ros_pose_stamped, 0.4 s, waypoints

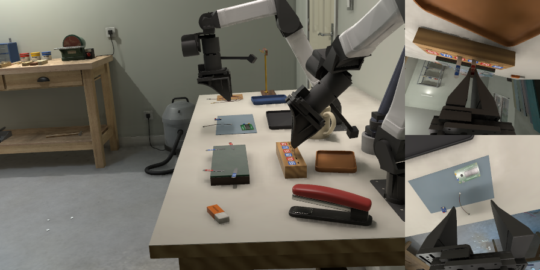R 398 -296 916, -5 3 -100, 6 100 2, 75. L 239 94 861, 73 -3 -68, 0 100 -4, 8. Camera 392 1105 1184, 7 -96 -27, -100 -6 -7
right_pose: {position: {x: 0.3984, y: -0.2956, z: 0.9161}, orientation: {x: -0.031, y: -0.999, z: -0.012, w: 0.025}}
right_gripper: {position: 0.0750}
left_pose: {position: {x: 0.2394, y: 0.0937, z: 0.8610}, orientation: {x: -0.007, y: 0.918, z: -0.019, w: 0.397}}
left_gripper: {position: 0.0078}

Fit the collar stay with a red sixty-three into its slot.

left_pose: {position: {x: 0.2366, y: 0.0913, z: 0.8970}, orientation: {x: -0.010, y: 0.916, z: -0.019, w: 0.401}}
left_gripper: {position: 0.0000}
